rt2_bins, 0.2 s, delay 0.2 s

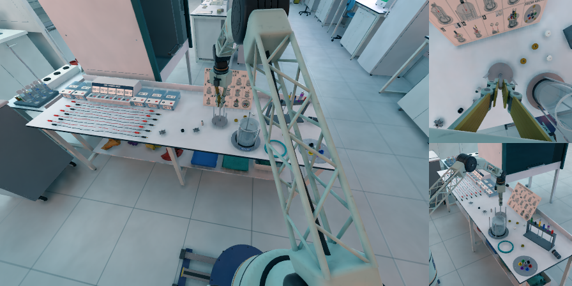R 959 346 181, 0 -1 -100, -37 -93 0, 11. Base. Camera 55 224 865, 62 11 -78, 18 -98 0

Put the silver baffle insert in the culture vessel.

0 123 121 161 128 129 125 255 128 128 128
